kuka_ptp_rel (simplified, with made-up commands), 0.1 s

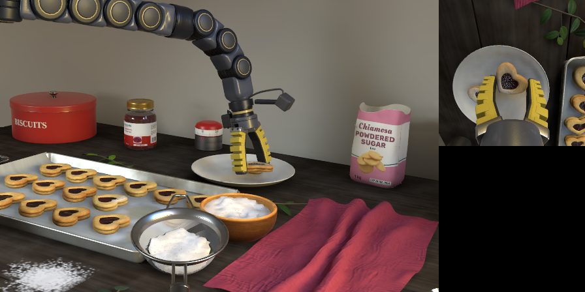R joints -62 32 -2 1 -15 25 81, 306 535 44, 26 -1 -97, -20 -98 -4, 50. Camera 786 -444 357, -47 84 -25, 87 50 3

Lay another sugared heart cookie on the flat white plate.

GRIP(45.2)
